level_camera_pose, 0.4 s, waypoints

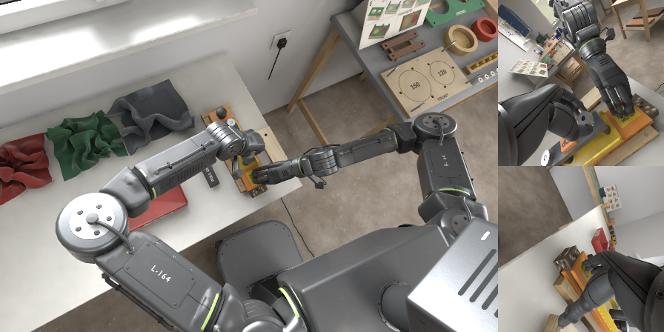R 188 813 209, -22 92 33, -88 -3 -48, 81, tips 13 -10 103, 18 91 103, 4 89 105, -11 90 102, -24 88 86. L 112 726 246, 0 100 0, -89 0 -46, 19, tips 13 -24 105, 18 -57 106, 3 -55 105, -11 -51 102, -23 -52 92. Base. Camera 866, 14 95 27, 99 -15 0
R547703302478592533412497452081t500500500i500500500m500500500r500500500l500500500 L528681312500600500411500454019t500500500i500500500m500500500r500500500l500500500 B500500500

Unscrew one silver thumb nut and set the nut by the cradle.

R547705302481592534412500452081i506497501 L528679311500600500411500454004t501490497i499507498m500504499
